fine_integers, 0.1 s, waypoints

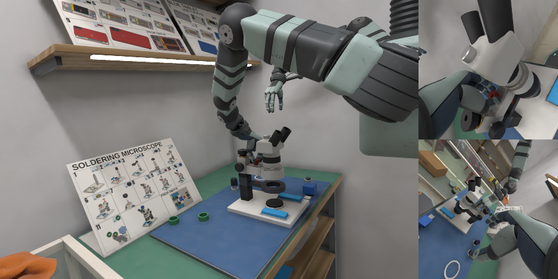R 471 -239 344, -1 0 -100, 9 100 0, 65, tips 12 1 104, 20 78 106, 6 78 105, -8 34 55. L 455 -22 189, 1 1 -100, 28 96 1, 13, tips 17 -26 104, 21 -52 105, 3 -52 105, -9 -36 47. Base. Camera 41 677 420, 65 -74 -18, -76 -65 -11
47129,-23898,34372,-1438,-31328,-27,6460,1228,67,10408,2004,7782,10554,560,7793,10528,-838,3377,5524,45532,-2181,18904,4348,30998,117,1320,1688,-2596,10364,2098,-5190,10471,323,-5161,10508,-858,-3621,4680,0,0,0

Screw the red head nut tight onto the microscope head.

47107,-23930,34385,-1438,-31332,-12,6413,1228,98,10411,2006,7762,10556,567,7853,10528,-838,3377,5535,45493,-2158,18901,4979,30939,91,88,1046,-5274,9106,1786,-3852,9939,415,-3809,9837,-855,-3570,4692,-28,21,0
